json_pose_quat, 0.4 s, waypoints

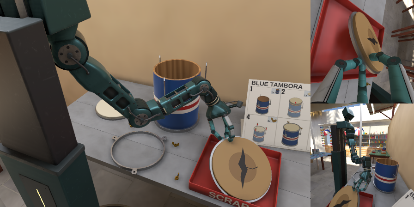R 354 -449 140, -42 -46 -78, -90 30 31, 10, tips 0 -6 151, 24 14 150, -5 3 151. Base. Camera -451 -533 831, 75 37 -55, 41 -91 -4
{"arm": {"position": [0.354, -0.449, 0.140], "rotation": [0.329, 0.590, -0.736, 0.050], "gripper": 0.010, "thumb": [0.000, -0.006, 0.151], "index": [0.024, 0.014, 0.150], "middle": [-0.005, 0.003, 0.151]}, "base": [0.000, 0.000, 0.000]}

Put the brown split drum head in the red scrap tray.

{"arm": {"position": [0.364, -0.437, 0.070], "rotation": [0.389, 0.576, -0.717, 0.058], "gripper": 0.037, "thumb": [0.000, 0.024, 0.127], "index": [-0.016, -0.010, 0.121], "middle": [0.032, -0.019, 0.110]}, "base": [0.000, 0.000, 0.001]}
